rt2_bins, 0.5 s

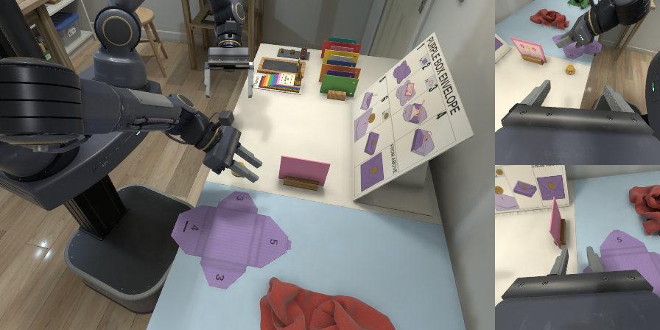R 530 52 88, 77 18 -62, 22 -97 0, 35. L 372 228 148, 36 -74 -57, -90 -43 0, 104. Base. Camera 715 -389 650, -28 60 -75, 90 43 1

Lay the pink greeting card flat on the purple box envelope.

0 134 171 138 132 110 129 173 128 128 128 128 128 128 14 128 128 128
